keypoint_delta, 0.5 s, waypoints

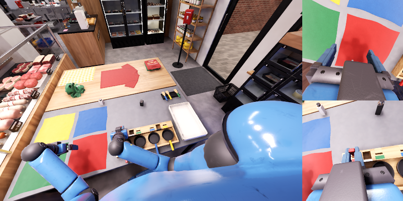R -207 665 300, -18 67 72, 97 1 24, 15. L -536 702 166, -10 97 24, 93 0 37, 94. Base. Camera 820, 0 77 64, 100 0 0

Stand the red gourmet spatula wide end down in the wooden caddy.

R501513500514500504485500497 L500500500 B500500500
